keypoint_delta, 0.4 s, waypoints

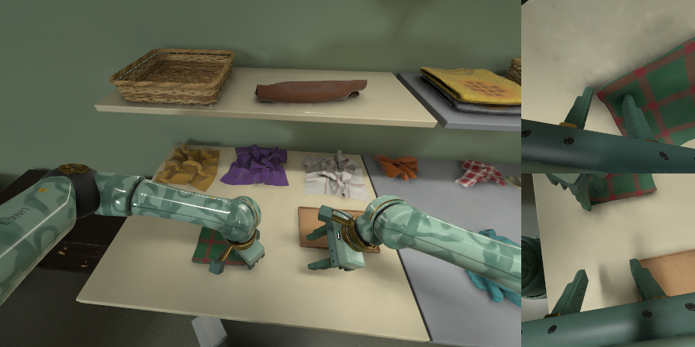R 129 493 212, -49 86 12, 8 -9 99, 60. L -44 569 225, 0 100 0, -69 0 72, 42. Base. Head 6 46. Camera 1406, 0 72 70, 100 0 0

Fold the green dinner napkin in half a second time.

R500500500 L500503500505500496497500504 B500500500
